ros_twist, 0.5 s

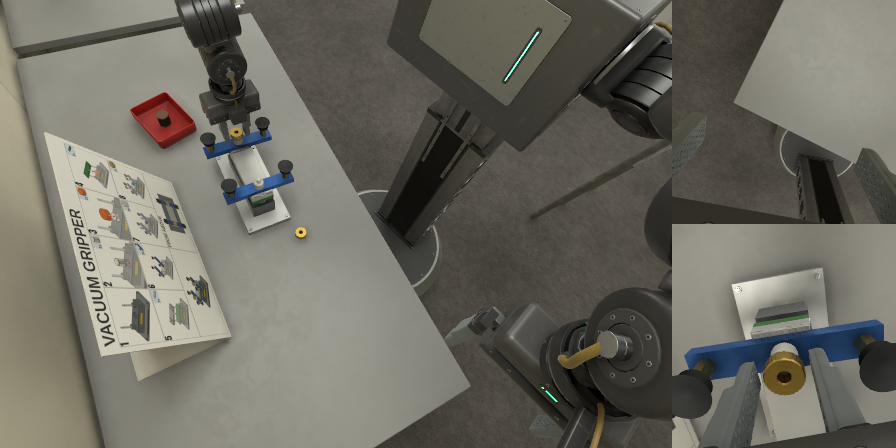R 441 -302 149, 0 0 -100, -98 22 0, 37. L 533 342 434, 0 0 -100, 0 -100 0, 110. Base. Camera 714 206 840, -38 -25 -89, -73 67 12

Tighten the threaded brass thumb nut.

right_twist: {linear: {x: 0.001, y: 0.000, z: 0.001}, angular: {x: 0.00, y: 0.00, z: 2.20}}
right_gripper: {position: 0.037}
left_twist: {linear: {x: 0.000, y: 0.000, z: 0.000}, angular: {x: 0.00, y: 0.00, z: 0.00}}
left_gripper: {position: 0.110}
cmd_vel: {linear: {x: 0.000, y: 0.000}, angular: {z: 0.000}}
